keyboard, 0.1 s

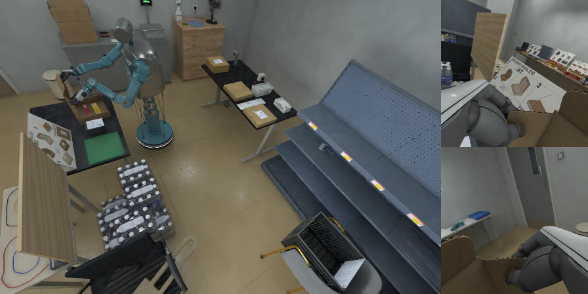R -1220 1081 1393, -43 52 -73, -86 0 50, 0, tips 11 42 123, 21 52 124, 0 57 126. L -1028 1085 1151, -81 53 -24, -30 -1 96, 0, tips 13 -41 123, 22 -51 125, 9 -55 125. Base. Camera 2104, 13 78 61, 99 -16 0

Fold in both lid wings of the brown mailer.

R> d6 s3 thumb 1 0 0 middle 0 -1 -1 L> w7 middle 0 1 -1
